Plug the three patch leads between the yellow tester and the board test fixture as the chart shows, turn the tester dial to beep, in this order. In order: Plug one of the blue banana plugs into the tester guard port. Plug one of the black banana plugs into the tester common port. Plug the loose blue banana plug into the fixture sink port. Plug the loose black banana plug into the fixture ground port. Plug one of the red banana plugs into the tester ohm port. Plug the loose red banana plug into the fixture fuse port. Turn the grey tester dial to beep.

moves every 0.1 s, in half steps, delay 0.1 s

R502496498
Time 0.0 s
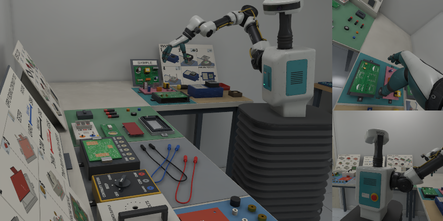C517 R518568690500600500401500487096t515488623i521606624m504606625r487607622l472604602e616506726

Rm500498500
Ri498500500m500481499r500489501l500498501
Ri496500500m500456485r500458494l502476507
Ri495500500m502445462r502437467l506446496
Rm502459456r503449447l507439468
Ri498500500m502482469r502477457l505461455
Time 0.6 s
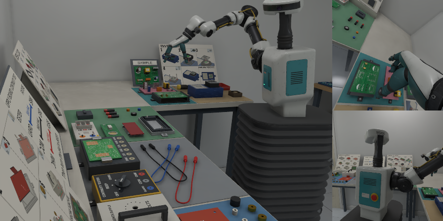C517 R518568690500600500401500487076t515488623i517605624m505553599r488550603l476563606e616506726

Rl501488464
Rm500499494r500500496l500500486
Rt500501500i500499500m500500495r500500495l500501494
R501494496t500512501i500489501
R501490496t500514501i500488501
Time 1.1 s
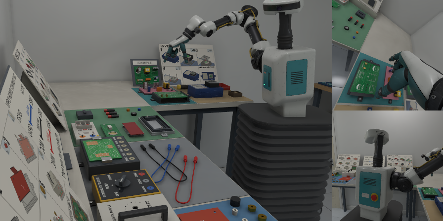C517 R518568690500600500401500487070t515489623i516604624m506544575r490540568l478538561e616506726

R501490496t500513499i499485495
Rt500511493i500486488
Rt501513485i501487483
Rt500511485i501490488
Rt501511489i501490494
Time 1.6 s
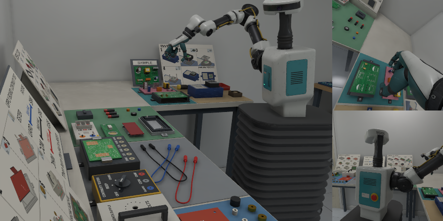C517 R518568689500600500401500487034t516512614i516579610m506544574r490540566l478539560e616505725

Rt501510495i501490499
Ri501495500
R503494497t501509499i501495500
R503492495t499500500i500498499l501500499
Rt500504498i501491496m500500498r500501498l501501498
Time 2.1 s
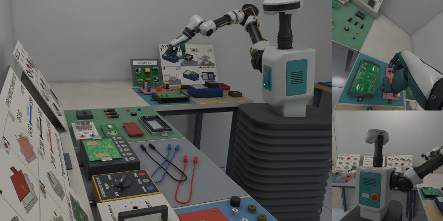C517 R518568689500600500401500487015t517526606i517568608m506544574r490540566l478539560e616505725

R503494497t500501500i500498500m500500501r500501500l501500500
Rm500500501
Rt500501500i500499501m500500501l500500501
Rt501501500i500500501
R503488497t501505498i501495498m500500499r500500499l500500499
R505474497t501501501i500501501m500500501l501500500e504482501
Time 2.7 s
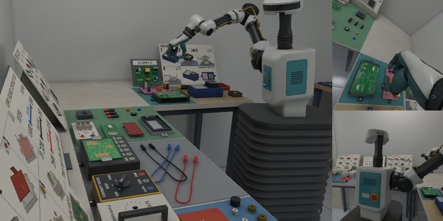C517 R518567689500600500401500487010t517528606i518564607m506543574r490541566l479539560e616504724

R505456497t500500501m500500501l501500500e506462499
R504442499502500502500i499503501l500500501e505442495
R505438497e504430482
R503442497500500500500e503434484
R500444498e501438486
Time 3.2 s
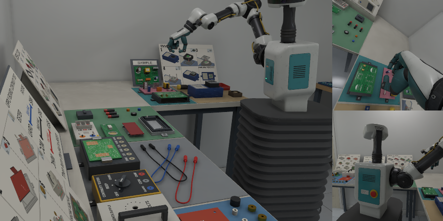C517 R519557689499600500401499487010t518529607i517565608m506543575r490540566l479539560e618492721

R498452498e499448496
R500452498e499446494
R500452498e499448494
R500452498e499448494
R501454496e497450495
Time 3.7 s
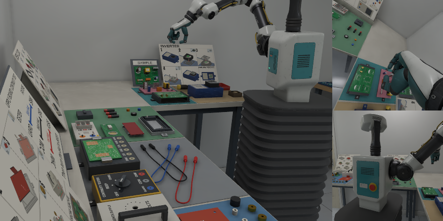C517 R519546689500600500401500487010t518529607i517565608m506543575r490540566l479539560e618477717

R501454496e497450497
R498454498e497450497
R498462498e493456503
R498474498e492468508
Re494486511
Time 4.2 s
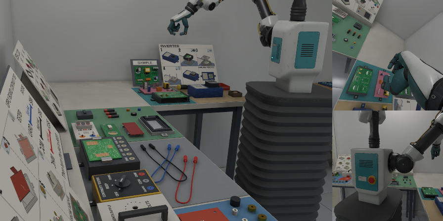C517 R518536689500600500401500487010t518529607i517565608m506543575r490540566l479539560e618464715

R500496498500500500500
hold
hold
hold
hold
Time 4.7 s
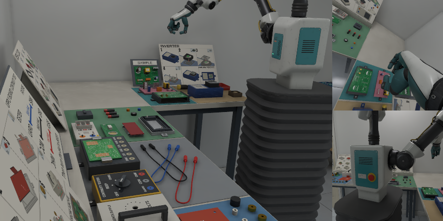C517 R518535689500600500401500487010t518529607i517565608m506543575r490540566l479539560e617462715

B500502500
B501506501
B502513502
B503520503
B504526504
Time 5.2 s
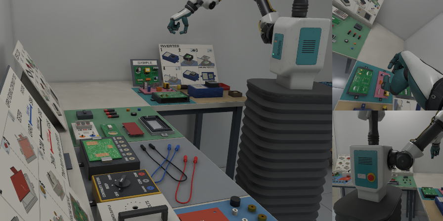C517 R518535687500600500401500487010t518529607i517565608m506543575r490540566l479539560e617462713

B505531506
B506538507
B506543507
B507548508
B507553509
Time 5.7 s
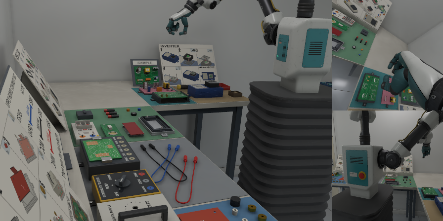C517 R516535667500600500401500485010t518529607i517565608m506543575r490540566l479539560e614462694

B508557509
B509561510
B510566511
B509568511
B510571512
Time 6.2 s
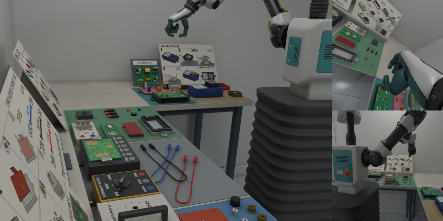C517 R515535632500600500402500482010t518529607i517565608m506543575r490540566l479539560e612462663

B510574512
B510575512
B511576513
B511577513
B511577513
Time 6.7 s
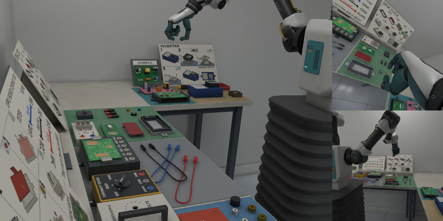C517 R514534587500600500403500477010t518529607i517565608m506543575r490540566l479539560e610462623

B511577513
B511575512
B510575512
B510572512
B510570512
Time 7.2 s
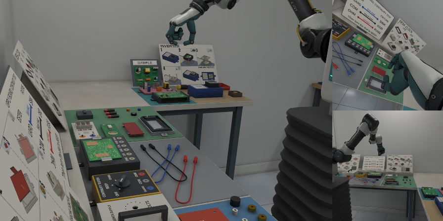C517 R516535542500600500404500473010t518529607i517565608m506543575r490540566l479539560e609462582

B509566511
B508562510
B508559510
B508555509
B507550508
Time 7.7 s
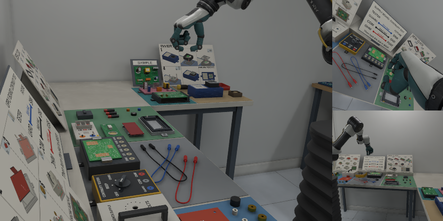C517 R519534503500600500405500469010t518529607i517565608m506543575r490540566l479539560e611462547

B507545508
B506538507
B505534506
B504528504
B503521503
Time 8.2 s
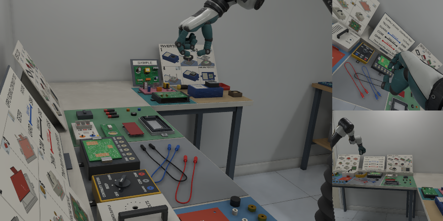C517 R521535477500600500406500467010t518529607i517565608m506543575r490540566l479539560e612463524

B502515502
B501509502
hold
hold
hold
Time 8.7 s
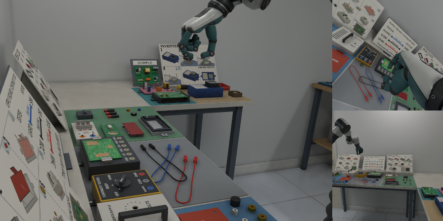C517 R523535469500600500406500466010t518529607i517565608m506543575r490540566l479539560e613463517

hold
hold
hold
R500496498
R499496504
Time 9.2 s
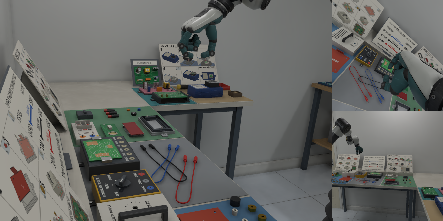C517 R523534469500600500406500466010t518529607i517565608m506543575r490540566l479539560e613462516

R496496509502498502500
R493496513503498505500
R490498518503496505500
R487498524505496505500
R483498531505496507500
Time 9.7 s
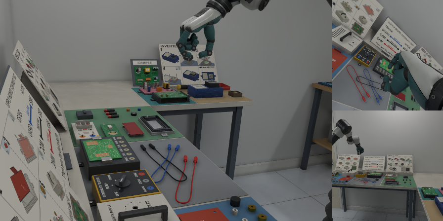C517 R521534472498600501406498465010t518529607i517565608m506543575r490540566l479539560e613465519

R480500537506496510500
R478502544508496510500
R475504550510496510500
R474508554510498510500
R471512557510498512500
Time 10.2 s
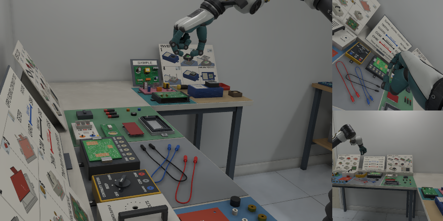C517 R516535482491599506408494461010t518529607i517565608m506543575r490540566l479539560e611477530

R472518562512500513500
R472524563512502511500
R472530563512504509500
R471536565514504509500
R476544564514506509500
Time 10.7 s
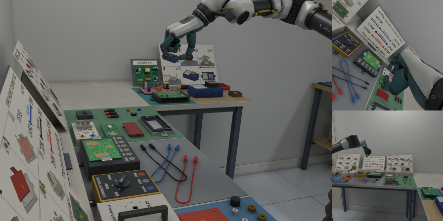C517 R508540497482597515409489461010t518529607i517565608m506543575r490540566l479539560e609497540

R479548561515508507500
R481554557513510505500
R484558554514510503500
R490566547512510501500e487616493
R493568540513512499500e491604486
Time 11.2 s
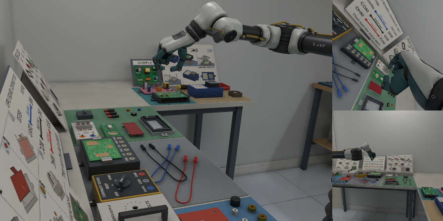C517 R503553513479594526407489465010t518529607i517565608m506543575r490540566l479539560e607526544

R497568534513512497500
R501570525513512495500
R504566519511510494500
R506564511510510492500
R508562508510510492500
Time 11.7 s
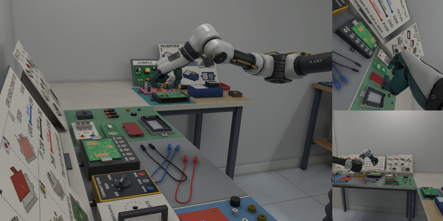C517 R502570521485592537404495473010t518529607i517565608m506543575r490540566l479539560e604549538

R510558500508508492500
R511550496508508492500
R511544494506506491500
R512538492506506493500
R510530492506504493500
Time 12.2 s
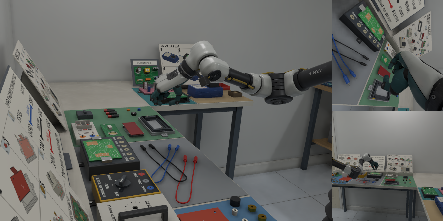C517 R504584522494590543402503480010t518529607i517565608m506543575r490540566l479539560e603565529

R510524492503504495500
R506514493
R505508495500502498500
hold
hold
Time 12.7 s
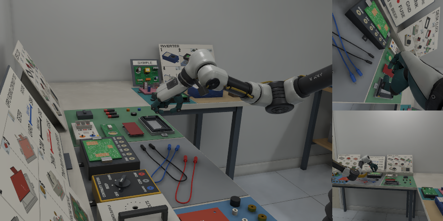C517 R506590521499589545402507483010t518529607i517565608m506543575r490540566l479539560e603571524

hold
R502500498506494501500
R503508497509488504500
R505526495519476508500
R507540495524466511500
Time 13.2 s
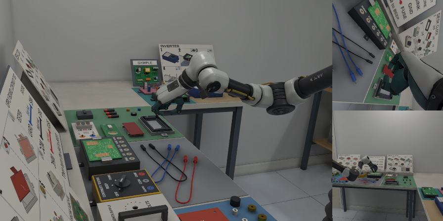C517 R506591521496587549403507478010t518529607i517565608m506543575r490540566l479539560e603572524

R509552496530458513500
R511558496532456513500
R513564495530456513500
R514566493526458512500
R511556496519468508500
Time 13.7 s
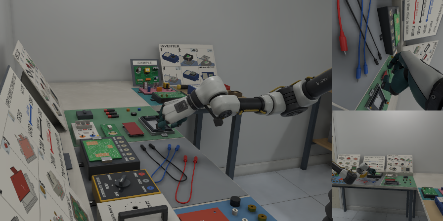C517 R507604521469572562414507449010t518529607i517565608m506543575r490540566l479539560e616574529

R508544500511482505500
R504524501506492501500
hold
hold
hold
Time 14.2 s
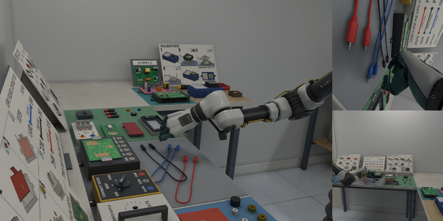C517 R508612521459566563421509439010t518529607i517565608m506543575r490540566l479539560e622577529

hold
hold
R498498498
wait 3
R503504503t499495500i499504500
R503512505498498500500
R503524505
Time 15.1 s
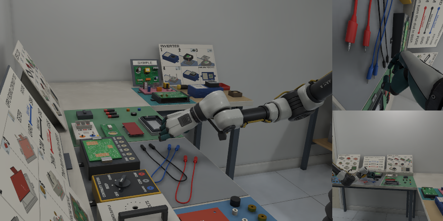C517 R508612521459566563421509439011t517528607i517566608m506543575r490540566l479539560e622577528

R502530502i500501500
R502530500
R502524498
R500514498
R500508498500500502500t500501500i500499500
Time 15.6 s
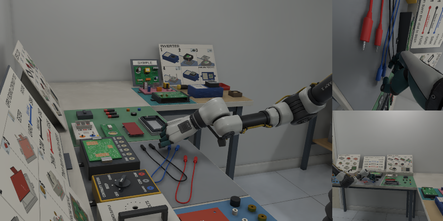C517 R508619522459567562421509439017t517524607i517569608m506543575r490540566l479539560e623581526

R496502499t500503499i500497499m500500499l500500499
R494500501497500503500t500501500i500499500
R488498499494500509500t501504499i501496499m500500499
R486500499489500514500m500500497r500500498l501500498
R490502500488500516500t501504499i501496499r500500497l501500497
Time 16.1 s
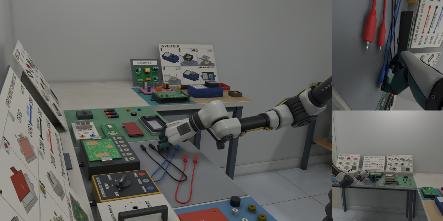C517 R507621522457567561421505439014t517526606i517567608m506543574r490540565l478539559e623582525

R494500501488500516500t500499501i499502501m500500501r500500501l500500501
R498498500492500510500i499503501l500500502
Rr500500502l500500502
Rt500498501r500500501
Rt501504500i501495500
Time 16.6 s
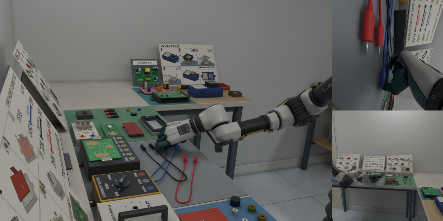C517 R505621522451567555421493439012t517528606i517567608m506543574r490540566l479539560e625582525

hold
Ri501495500
Rt500503500i500495500
R498498498i500495500
Rt500498500i500499500
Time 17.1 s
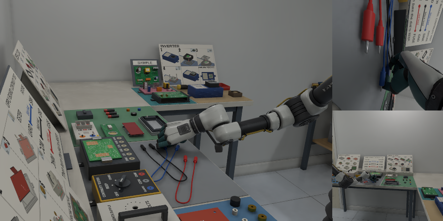C517 R505621522451567555421493439006t517531606i518562608m506543574r490540566l479539560e625582525

Rt501501499i501497498m500500499r500500499l500500499
Rt501505497i501495496m500500497r500500497l501500497
Rt501505498i501494497
Rm500500497r500500497l501501497
Ri500498501m500500497r500500497l501500497
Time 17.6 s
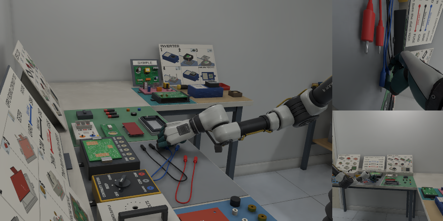C517 R505622522451567555421493439002t517533605i519557606m506543571r490540564l479539557e625582525

Rm500500497l500500498
Ri500497500m500500497r500500497l500500498
Rt501503499i501496499m500500497l500501498
hold
Ri501495498m500501498r500501498l500501498
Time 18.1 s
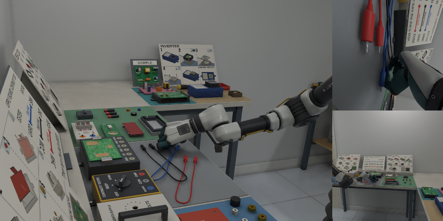C517 R505621522451567555421493439001t517534606i518557608m506543567r490540559l479540554e625582525

Rt500505498i500494498m500501498
Rt500506497i501494497m500501498r500501498
Rt500507497i501493497m500501498r500501499l500501499
Rt501506497i501494497
R500490498t501507496i501492496r499501499
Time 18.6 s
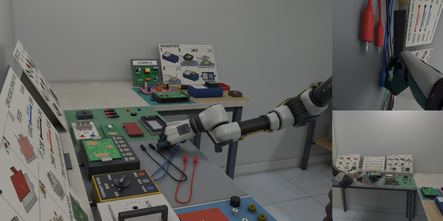C517 R505621522451567555421493439002t517534606i519557608m506545564r490541557l478541552e625582525

R501474496t501508496r499501499
R498450483490506498500t501507496
R493430458473516492500t501504498i501495498r500501499
R486424432457524489500t501503498i501496498
R484436415450526483500t501504498i501495498r500501500
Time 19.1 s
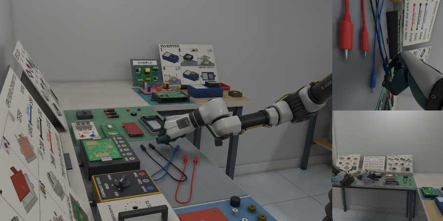C517 R504614519454572552419490443002t517534606i518557608m506545563r490542556l478542551e622579527

R484450404445526480500i500496498
R483460398443522479500
R484466394444518477500i501496498
R483470388442512477500
R484474384442508475500m500500501
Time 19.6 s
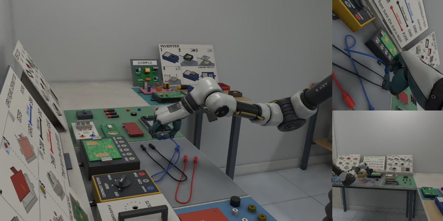C517 R501604496475594522407483466002t518534606i518557608m506545563r490543556l478542551e609584515

R486478378442504475500
R486482374442498475500
R489486373444494475500
R491490373446490476500
R491494371446486476500t500505497i501495497m500500499
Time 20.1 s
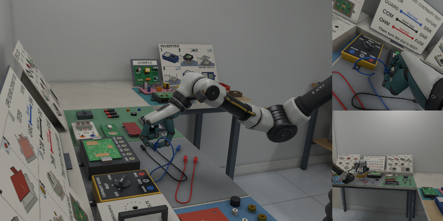C517 R497600465495597476404489475002t518534606i519557608m506545564r490543556l478542551e596586498

R495500374448482476500t500506497i501494497
R496508376451478479500t501507496i501493496
R499518400463480484500t501508496
R501526437475486491500t501509495i501492495
R502524470
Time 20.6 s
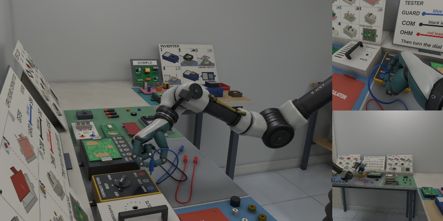C517 R496601435519579441407495464002t517534606i518557608m506545563r490543556l478542551e587584482

R502514490496498499500
Rt501506497i501494497
Rt501503498i501496499
hold
R502496500500500502500
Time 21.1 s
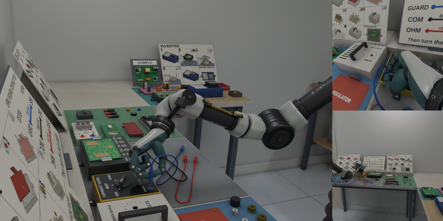C517 R496604431522575437408495461002t517534606i518557608m506545563r490543556l478542551e587584480

Rm500500501
R504498501
R504500499496500501500
R504502499
R504502501
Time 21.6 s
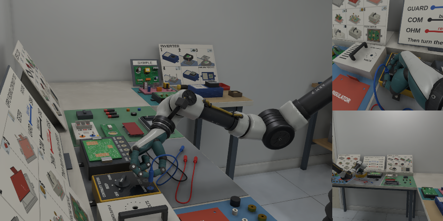C517 R496605431521574437408493461002t517534606i519557608m506545564r490543556l478542551e587584480

R502502500
R502504498
R503504497
R503504497
R502504498
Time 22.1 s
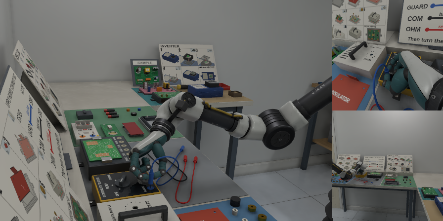C517 R496606431521574436408493461002t517534606i519557608m506545564r490543556l478542551e587585481

hold
Rt500505497i500496497
Ri501495497m500500499
Rt500506497i501494497
Rt500507496i501492496
